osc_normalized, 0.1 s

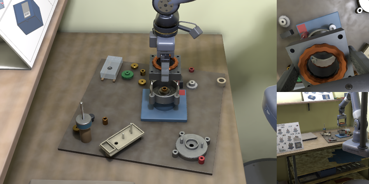R 444 -191 168, 0 0 -100, 37 93 0, 90. Camera 823 742 942, -23 -72 -65, -95 32 -2

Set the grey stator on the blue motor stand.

[0.001, -0.004, -0.015, 0.000, 0.000, 0.000, -0.45]
